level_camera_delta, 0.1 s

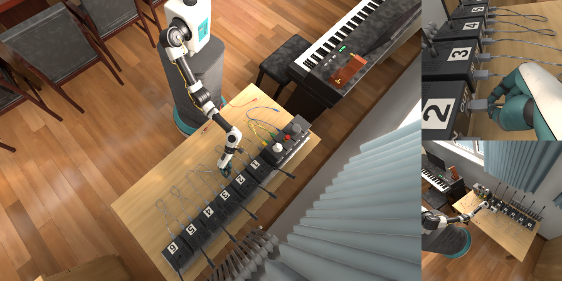R 103 1150 215, 34 73 -60, -86 -1 -50, 0, tips 8 48 121, 15 64 126, 7 45 63, -10 42 56, -22 42 50. Base. Camera 1199, 0 94 35, 100 0 0

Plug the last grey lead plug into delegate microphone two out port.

R516495490498497497500t508507498i503481494m500500500r500500500l500500500 B500500500
